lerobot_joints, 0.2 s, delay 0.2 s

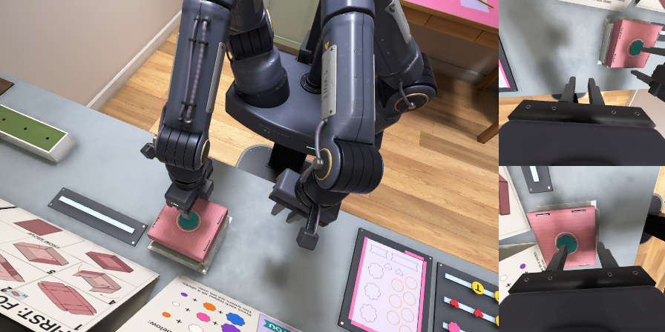R joints -30 41 -30 101 -1 45 99, 472 -157 128, 0 0 -100, -100 2 0, 58. L joints -68 63 -80 98 -123 -74 155, 450 38 203, 0 -21 -98, -3 -98 21, 24. Torso joints 542. Base. Camera 694 9 745, -50 -12 -86, -36 93 9
{"right_j1.pos": -30.3, "right_j2.pos": 40.7, "right_j3.pos": -30.0, "right_j4.pos": 100.5, "right_j5.pos": -1.2, "right_j6.pos": 45.1, "right_j7.pos": 98.6, "right_grip.pos": 52, "left_j1.pos": -68.2, "left_j2.pos": 63.4, "left_j3.pos": -79.7, "left_j4.pos": 98.5, "left_j5.pos": -122.8, "left_j6.pos": -74.0, "left_j7.pos": 155.4, "left_grip.pos": 22, "t1.pos": 542.5, "forward.pos": 0.0, "left.pos": 0.0, "turn_left.pos": 0.0}

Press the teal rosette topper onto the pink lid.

{"right_j1.pos": -29.1, "right_j2.pos": 30.8, "right_j3.pos": -33.5, "right_j4.pos": 105.8, "right_j5.pos": -4.7, "right_j6.pos": 47.7, "right_j7.pos": 94.1, "right_grip.pos": 52, "left_j1.pos": -68.2, "left_j2.pos": 63.4, "left_j3.pos": -79.7, "left_j4.pos": 98.5, "left_j5.pos": -122.8, "left_j6.pos": -74.0, "left_j7.pos": 155.4, "left_grip.pos": 22, "t1.pos": 542.5, "forward.pos": 0.1, "left.pos": 0.0, "turn_left.pos": 0.0}
